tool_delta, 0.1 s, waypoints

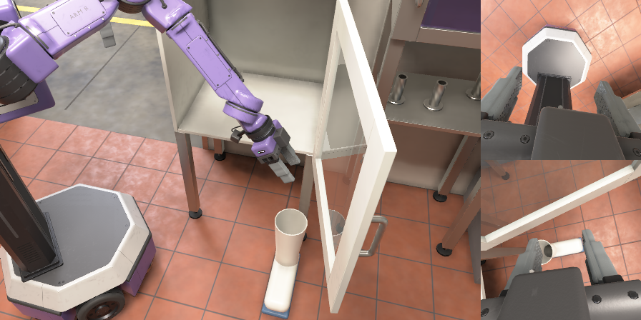R 110 748 685, 55 81 -18, -31 -1 -95, 53. L -364 526 969, 1 100 0, 46 0 -89, 94. Camera 1449, -1 72 69, 100 2 0

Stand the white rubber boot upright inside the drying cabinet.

R459451532495507506500 L499501500500500499500
